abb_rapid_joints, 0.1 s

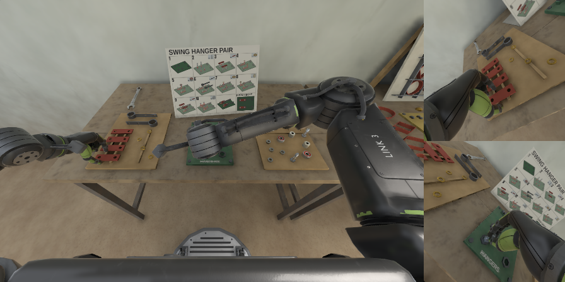R joints 96 12 -100 119 48 -85 96, 411 56 47, 11 -2 -99, 96 26 10, 0, tips 14 41 124, 24 51 125, 6 55 125, -10 42 56, -22 42 51. L joints 68 99 -76 128 64 -50 40, 388 400 37, 3 1 -100, -100 0 -3, 21, tips 15 -21 124, 15 -72 126, 6 -43 75, -10 -40 66, -22 -39 60. Torso joints 328. Base. Head 0 50. Camera 97 3 463, 64 0 -76, 0 -100 0
T_ROB_R: MoveAbsJ [95.5,12.1,-99.8,118.7,47.5,-85.4,95.9], vmax, fine, tool0;
T_ROB_R: g_MoveTo 0.0;
T_ROB_R: Set_thumb [14.5,40.8,124.0];
T_ROB_R: Set_index [23.8,50.5,124.9];
T_ROB_R: Set_middle [6.5,55.2,125.0];
T_ROB_R: Set_ring [-10.5,42.5,56.3];
T_ROB_R: Set_little [-21.8,41.9,51.3];
T_ROB_L: MoveAbsJ [68.3,98.8,-76.0,127.5,63.6,-49.9,39.8], vmax, fine, tool0;
T_ROB_L: g_MoveTo 21.4;
T_ROB_L: Set_thumb [15.3,-21.5,124.4];
T_ROB_L: Set_index [15.2,-72.2,125.6];
T_ROB_L: Set_middle [6.2,-43.5,74.7];
T_ROB_L: Set_ring [-9.9,-39.9,65.6];
T_ROB_L: Set_little [-21.6,-38.9,59.9];
Set_torso [328.2];
Set_base [0.0,0.0,0.0];
Set_head [0.0,49.9];

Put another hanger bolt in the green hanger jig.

T_ROB_R: MoveAbsJ [95.7,11.9,-99.5,118.7,48.1,-85.7,95.8], vmax, fine, tool0;
T_ROB_R: Set_thumb [15.4,48.7,121.1];
T_ROB_R: Set_index [22.5,47.7,124.4];
T_ROB_R: Set_middle [6.3,50.8,123.3];
T_ROB_R: Set_ring [-10.7,42.5,55.9];
T_ROB_R: Set_little [-21.3,41.9,51.3];
T_ROB_L: g_MoveTo 21.1;
T_ROB_L: Set_thumb [15.3,-21.3,124.4];
T_ROB_L: Set_index [14.9,-71.9,125.8];
T_ROB_L: Set_middle [6.1,-43.5,74.8];
T_ROB_L: Set_ring [-9.9,-40.0,66.2];
T_ROB_L: Set_little [-21.0,-39.0,59.6];
Set_base [0.0,0.1,0.0];
